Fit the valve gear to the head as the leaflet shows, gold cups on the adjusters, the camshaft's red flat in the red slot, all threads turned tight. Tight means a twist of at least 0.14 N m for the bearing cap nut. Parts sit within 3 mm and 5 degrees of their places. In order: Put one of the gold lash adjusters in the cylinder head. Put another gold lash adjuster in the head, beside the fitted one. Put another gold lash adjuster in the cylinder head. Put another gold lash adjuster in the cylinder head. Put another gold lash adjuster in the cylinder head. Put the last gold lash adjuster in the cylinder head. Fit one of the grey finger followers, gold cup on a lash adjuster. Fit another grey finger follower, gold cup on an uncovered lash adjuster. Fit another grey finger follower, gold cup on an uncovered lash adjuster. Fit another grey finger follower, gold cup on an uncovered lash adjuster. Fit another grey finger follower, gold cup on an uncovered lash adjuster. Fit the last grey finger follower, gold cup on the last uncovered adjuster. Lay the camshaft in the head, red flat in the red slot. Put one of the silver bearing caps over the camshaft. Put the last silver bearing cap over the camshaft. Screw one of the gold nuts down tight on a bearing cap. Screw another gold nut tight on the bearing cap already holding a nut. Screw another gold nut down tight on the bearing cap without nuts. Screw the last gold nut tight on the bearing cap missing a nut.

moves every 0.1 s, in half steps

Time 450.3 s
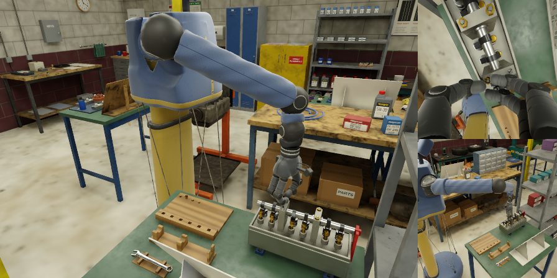C523 R563644449501600501415501448001t500486659i515514661m485505657e467506450

R505498506500600500500t500509495m500498500e498532496
R504498505500600500500
R506498504500600500500
R505498502500600500500
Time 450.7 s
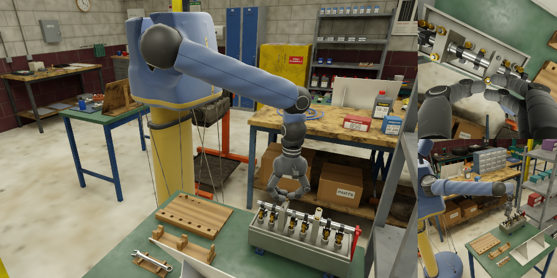C523 R565644449501600500402500521000t500487659i515514661m485504657e465512449

R505498502500600500500e502528499
R503498501498600501500
R503498501500600500500
R502498499500600500500
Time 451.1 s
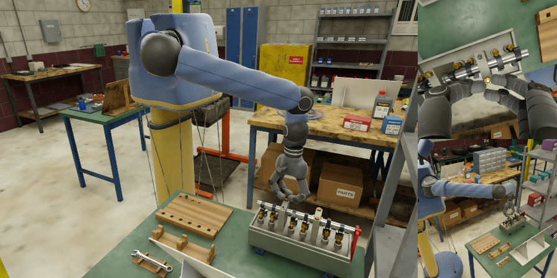C523 R566644448500600500443500582000t500486659i515514661m485504657e465518449

R500498500500602500500e503530501
R500498500500602500500
R499498498500600500500
R497498499500600500500e502526499
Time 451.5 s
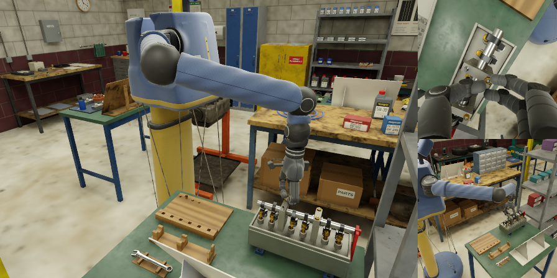C523 R566644446499600500515500599000t500486659i515514661m485504657e464523448

R496498500500600500500
R496498500500600500500
R494498501500600500500e496526500
R493498503500598500500
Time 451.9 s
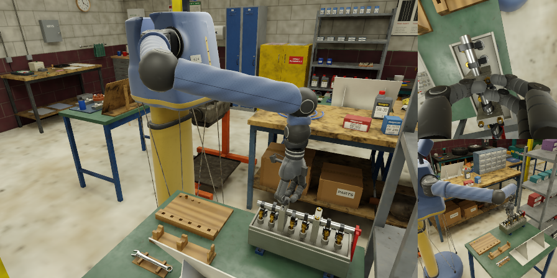C523 R565644445499600500579500562000t500487659i515514661m485504657e463528448

R493498503500596500500
R494498505500596500500e496522500
R494498505500596500500e496518500
R494498507500594500500e494524501
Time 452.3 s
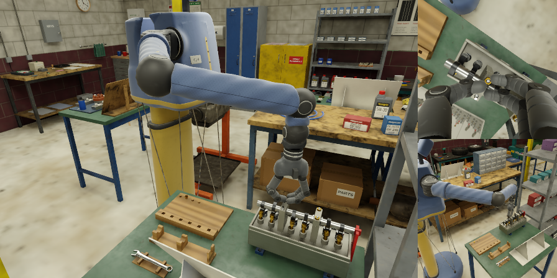C523 R564644445499600501600501494000t500487659i515515661m485504657e460531448

R494500507500596500500e494524501
R494500507500596500500e494520501
R495500509500596500500e494522501
R495500509500596500500t500506496i500492496e498522501
